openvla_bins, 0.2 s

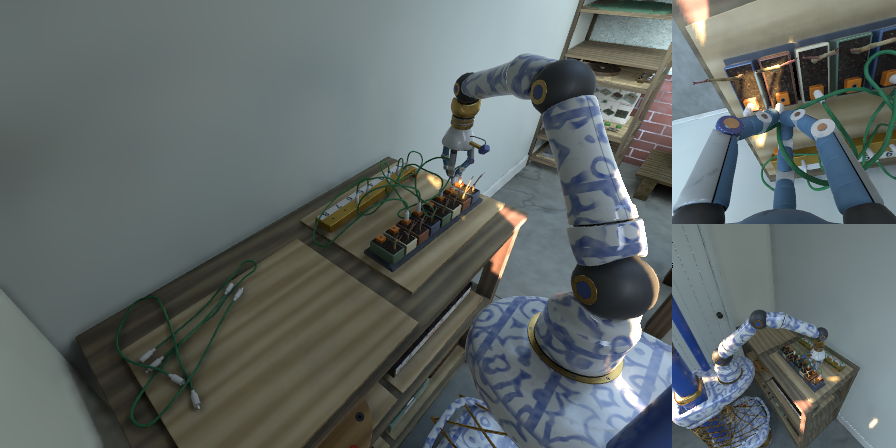R 349 -155 1085, 3 78 63, -100 3 1, 1, tips 0 -14 147, 6 0 146, -3 4 146. Base. Camera 1537, -3 -78 -63

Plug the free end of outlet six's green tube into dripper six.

127 134 129 135 125 131 1 128 128 128 128 128 128 128 128 128 128 128 128
